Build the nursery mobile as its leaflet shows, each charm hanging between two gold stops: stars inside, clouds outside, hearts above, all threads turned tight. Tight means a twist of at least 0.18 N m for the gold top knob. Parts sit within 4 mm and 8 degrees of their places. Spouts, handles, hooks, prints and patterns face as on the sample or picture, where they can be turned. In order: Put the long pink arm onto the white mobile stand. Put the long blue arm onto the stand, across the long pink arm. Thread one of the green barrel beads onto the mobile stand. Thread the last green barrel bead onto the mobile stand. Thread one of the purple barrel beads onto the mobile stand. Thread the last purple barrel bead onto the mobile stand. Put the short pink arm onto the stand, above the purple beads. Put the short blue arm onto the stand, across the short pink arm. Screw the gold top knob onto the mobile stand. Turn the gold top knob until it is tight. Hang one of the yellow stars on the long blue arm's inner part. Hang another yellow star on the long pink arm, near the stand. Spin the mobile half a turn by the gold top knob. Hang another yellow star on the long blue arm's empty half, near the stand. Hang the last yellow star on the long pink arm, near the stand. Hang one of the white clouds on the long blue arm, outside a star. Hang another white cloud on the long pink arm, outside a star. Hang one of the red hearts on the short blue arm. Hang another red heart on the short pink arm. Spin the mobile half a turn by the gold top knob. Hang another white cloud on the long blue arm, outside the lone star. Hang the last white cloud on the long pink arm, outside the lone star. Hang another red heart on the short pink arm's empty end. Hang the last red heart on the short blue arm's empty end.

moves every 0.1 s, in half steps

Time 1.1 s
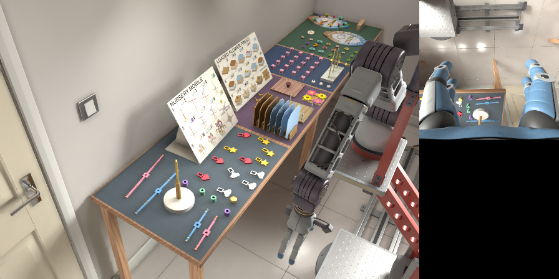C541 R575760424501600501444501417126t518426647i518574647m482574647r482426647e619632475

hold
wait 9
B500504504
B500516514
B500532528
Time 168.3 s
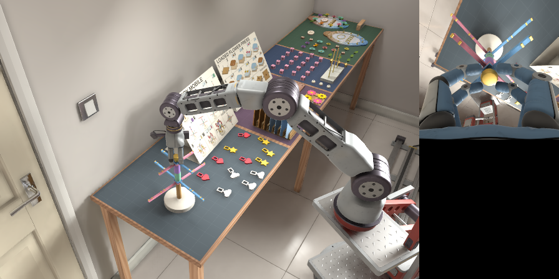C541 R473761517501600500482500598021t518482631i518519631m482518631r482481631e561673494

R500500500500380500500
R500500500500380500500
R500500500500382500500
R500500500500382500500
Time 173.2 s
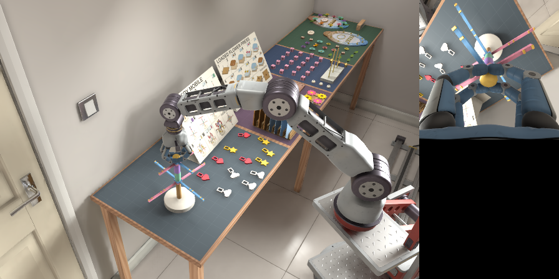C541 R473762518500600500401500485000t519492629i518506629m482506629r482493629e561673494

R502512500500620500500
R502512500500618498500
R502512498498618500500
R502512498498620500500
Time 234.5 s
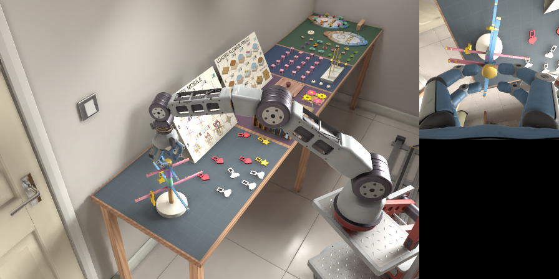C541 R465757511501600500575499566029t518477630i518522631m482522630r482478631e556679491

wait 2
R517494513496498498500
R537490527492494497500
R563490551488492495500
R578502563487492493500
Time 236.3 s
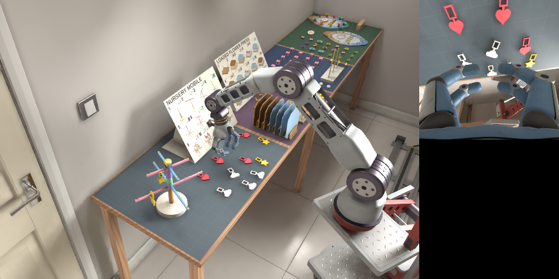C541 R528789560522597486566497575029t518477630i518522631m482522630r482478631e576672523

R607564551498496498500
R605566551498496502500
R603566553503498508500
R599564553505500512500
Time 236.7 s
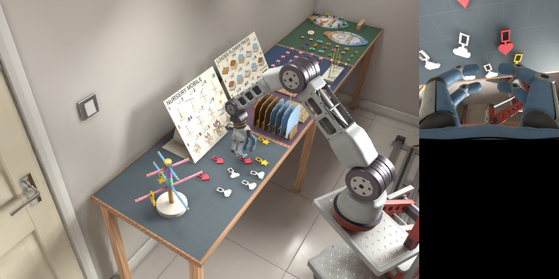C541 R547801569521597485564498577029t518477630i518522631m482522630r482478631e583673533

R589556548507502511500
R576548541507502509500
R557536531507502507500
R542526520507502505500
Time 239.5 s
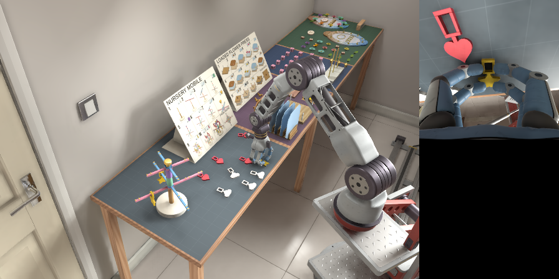C541 R568823579511599491566500576015t518484631i518515631m482514630r482486630e590679545

hold
R498488500t500504498i500494497m500496498r500504498
R494468503m500497499r500503499
R472454497503504508500
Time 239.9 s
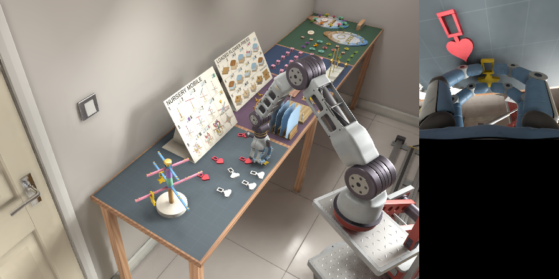C541 R568820579511599491566500575015t518483631i518514630m482509628r482491628e591678544

R438452483510510521500
R407456470517518533500
R392458461524524540500
R396468461525524538500
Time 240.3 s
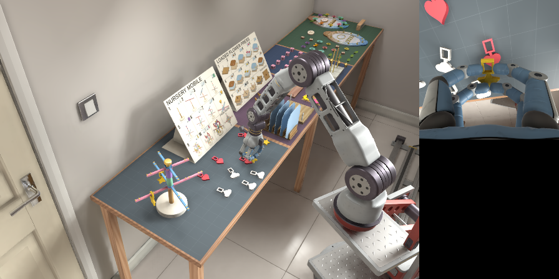C541 R554812576495600498572505570015t518483631i518514630m482508628r482492628e590669535

R414480463523520530500
R431492466520514522500
R445498467518510517500
R451500466515508513500
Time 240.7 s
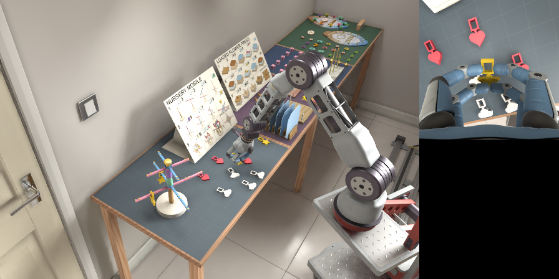C541 R537809569476596516578509561015t518483631i518514630m482508628r482492628e585666526

R451502464515506511500
R452502460515504511500
R456502460517504509500
R460502453519506508500
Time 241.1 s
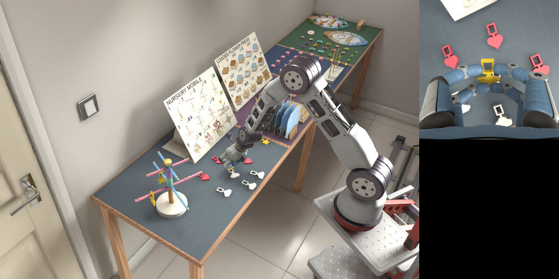C541 R527809561470591529580508559015t518483631i518514630m482508628r482492628e579666519

R457506446521506510500
R453506422529504513500
R450504392542502516500
R454494366552500519500
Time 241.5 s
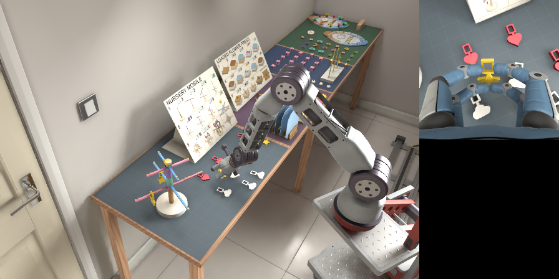C541 R517810546463580547582504558015t518483631i518514630m482508628r482492628e568669505

R467480360558498521500
R476464362558494523500
R480454363556492523500
R476452366552494525500
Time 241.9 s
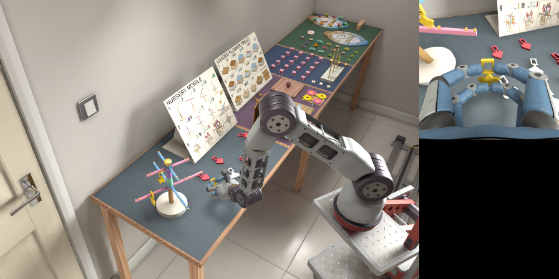C541 R511803519451550571580493560015t518483631i518514630m482508628r482492628e555677474

R472454368546496526500
R460464369536498525500
R446480372524502522500
R441496377514506519500
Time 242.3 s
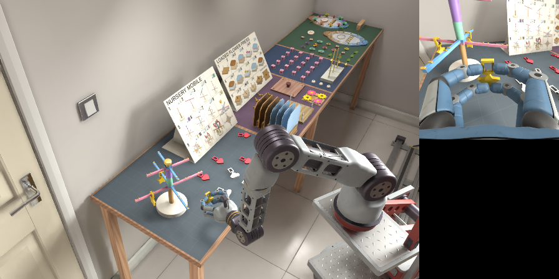C541 R505795496444523579580490559015t518483631i518514630m482508628r482492628e553687447

R444506387506508518500
R451508404499508514500
R455510428497506510500
R464506461497504506500
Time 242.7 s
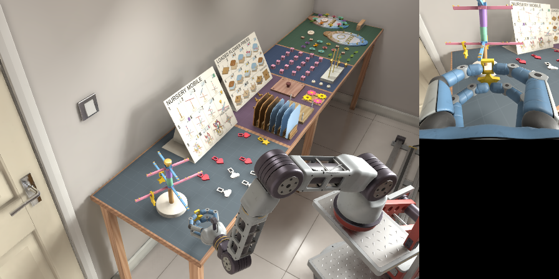C541 R495795474447514583584498554015t518483631i518514630m482508628r482492628e553696433

R472506497
R483502516
hold
hold
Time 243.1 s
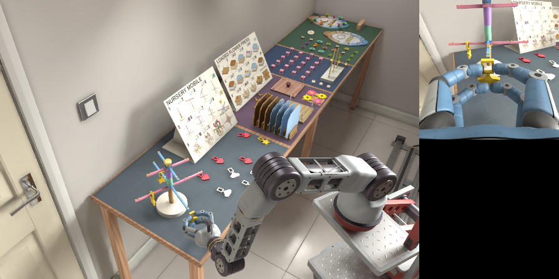C541 R490796473447514584585500553015t518483631i518514630m482508628r482492628e552698433

hold
hold
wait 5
R493498513502496502500
R486496523505494506500t500505497i500494498
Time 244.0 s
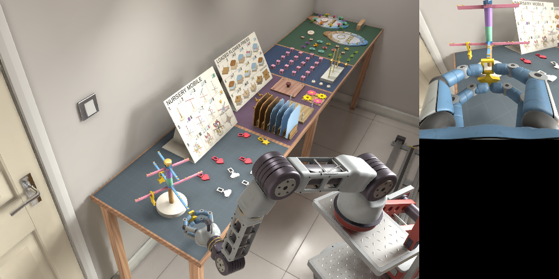C541 R489796475446513583584500555015t518483631i518514630m482508628r482492628e552698434

R481496536
R477498538
R474500543
R473502541
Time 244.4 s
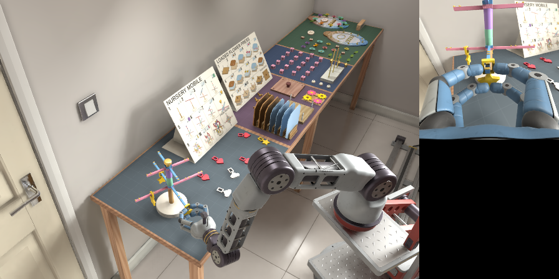C541 R485796481445512583583501556015t518484630i518515632m482508628r482492628e549699440

R473500541
R475498540
R475500540
R475500540t500503499
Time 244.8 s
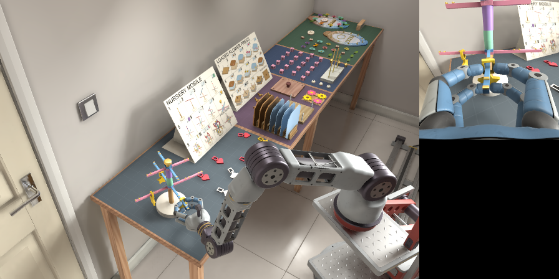C541 R480796489445512583583501555015t518484630i518515632m482508628r482492628e547699447

R481502530
R488500519
R495504509m500501501r500499501
R498506504
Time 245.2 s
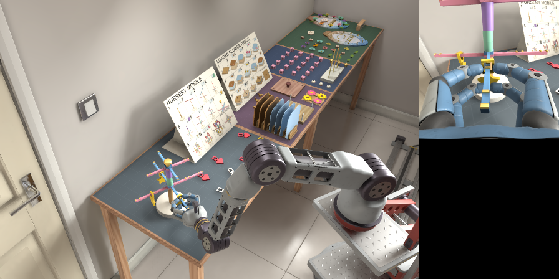C541 R477796494445512583583501556015t518483630i518514631m482509628r482492628e545700450

R500510500i500495498
R500508500t500503499m500501501r500499501
hold
Rt500502499i500496498m500502501r500498501
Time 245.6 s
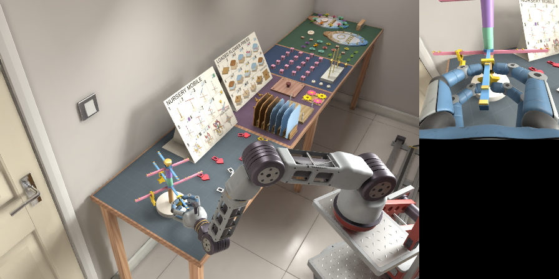C541 R477798494445512583583501556015t518483631i518514632m482509629r482491629e545702450

Rr500498500
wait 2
Rt500501499i500498499
Rt500500501i500499500r500501500
Rt500499500i500501500r500500501
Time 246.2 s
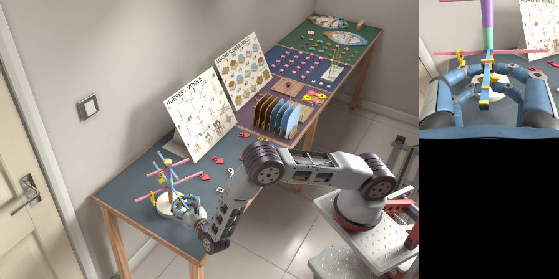C541 R477797494445512582583501556015t518483631i518514632m482511630r482489629e545701450

Rt500499500m500501500r500499500
Rt500498499i500502500m500502500r500498500
Rt500496499i500505499m500507500r500493500
Rt500494500i500508499m500511501r500489501
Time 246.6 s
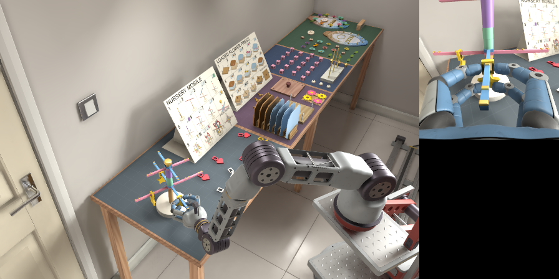C541 R477797494445512582583501556019t518481630i518516631m482513630r482487630e545701450

Rt500493500i500509499m500512501r500488501
Rt500496501
Rt500499500
hold
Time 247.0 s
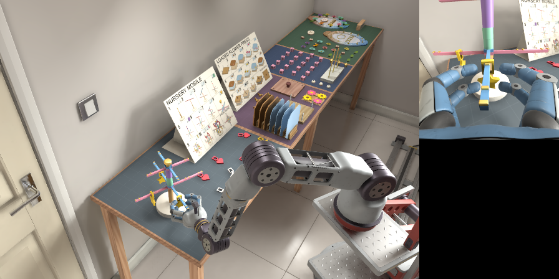C541 R477797494445512582583501556034t518475631i518525630m482525631r482475631e545701450

hold
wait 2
R507500487
R521500466
R540498434
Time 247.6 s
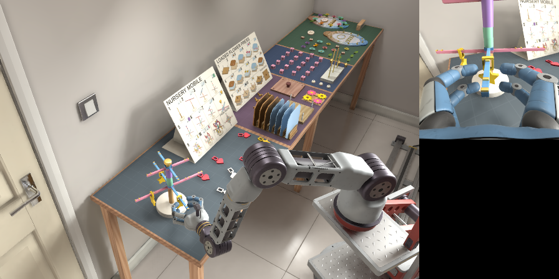C541 R479797490445512582583501556034t518475630i518525630m482525631r482475631e546701448

R560496404
R579498417501502492500
R597506467504506478500
R611516528507512463500
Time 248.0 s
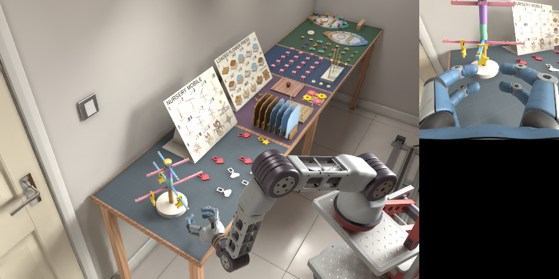C541 R496798478448515584584492554034t518475630i518525630m482525631r482475631e551697435

R617526568508514455500
R620526586508516451500
R624522589508516451500
R628516581506516451500
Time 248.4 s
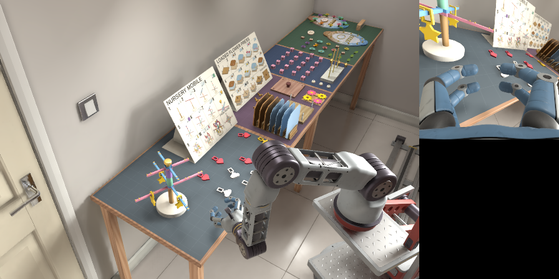C541 R518802493461524589582465546034t518475630i518525630m482525631r482475631e552693440

R629510577504516451500
R633504572502516452500
R633500570500516452500
R629502575491514447500
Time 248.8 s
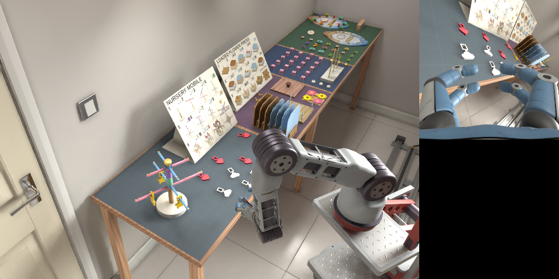C541 R548803509482533592567436537034t518475630i518525630m482525631r482475631e552688448

R622510581479512442500
R576522586463502445500
R502536586450490458500
R434532588448478475500
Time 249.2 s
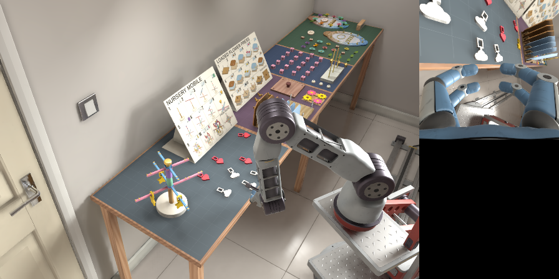C541 R560808524496557582545427552034t518475630i518525630m482525631r482475631e554678472

R393514588457470492500
R381488589470468503500
R382470595483468508500
R392454600491466509500
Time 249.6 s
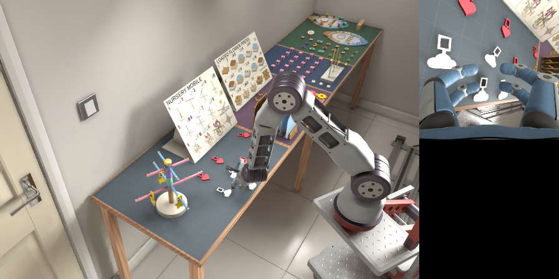C541 R538809541483574565529441575034t518475630i518525630m482525631r482475631e565669496

R403444605497466510500
R418432612503466508500
R432428618506466503500
R451424623510466499500
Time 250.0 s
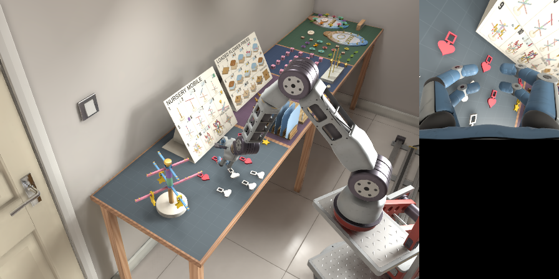C541 R520796563465573559513442580034t518475630i518525630m482525631r482475631e576663509

R467424627512466495500
R487426630515464489500
R508432630517464482500
R523442618514468481500
